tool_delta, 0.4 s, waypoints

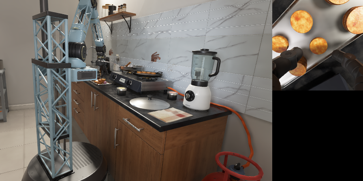R -357 278 1766, 0 100 0, 19 0 98, 58, tips 0 -42 176, 30 124 157, 0 39 178, -30 122 159. Base. Camera 1157, 2 23 97, 100 -7 0

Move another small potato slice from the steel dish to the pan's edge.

R500501525500500500495t500501500i500501500m500499500r500501499
